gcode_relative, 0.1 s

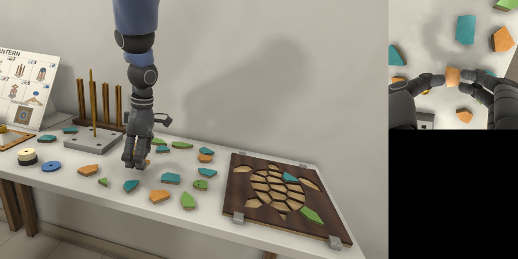R 500 -644 35, 1 0 -100, -98 20 -1, 27, tips 0 -27 158, 15 23 160, -15 22 160. Base. Camera -90 -711 409, 91 -13 -39, -9 -99 11

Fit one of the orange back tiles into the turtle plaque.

G91 G1 X0.4 Y-22.9 Z5.4 A0.0 B-0.1 C-0.8 S12.4
